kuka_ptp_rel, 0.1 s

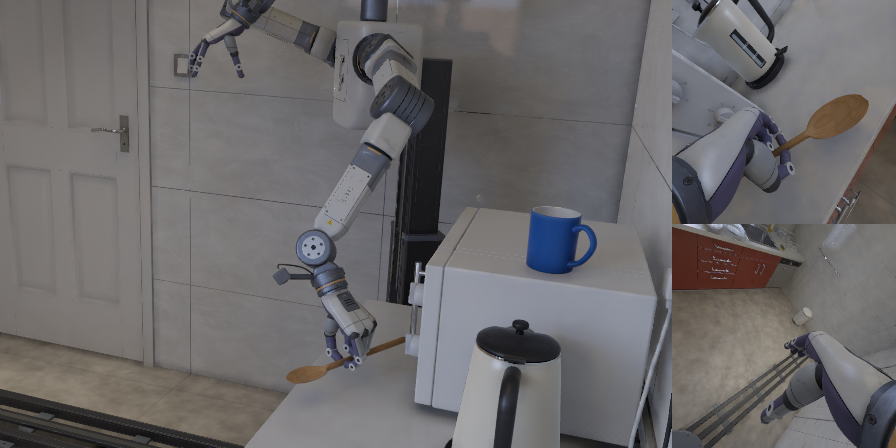R joints 110 22 -83 118 -104 97 -86, 451 0 514, 0 0 -100, 100 0 0, 96, tips 15 -12 123, 21 106 124, 4 106 125, -13 107 122, -28 104 102. L joints 38 78 -96 67 62 -55 137, 252 729 41, 0 0 -100, 54 -84 0, 1, tips 18 -34 106, 19 -56 108, 6 -45 65, -10 -42 58, -22 -41 52. Torso joints 888. Base. Camera 538 1905 636, -21 -94 -26, -98 20 5

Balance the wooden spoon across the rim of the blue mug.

L: PTP_REL {A1 0.00, A2 0.03, A3 0.00, A4 0.15, A5 -0.07, A6 -0.05, A7 0.12}
L: GRIP(0.2)
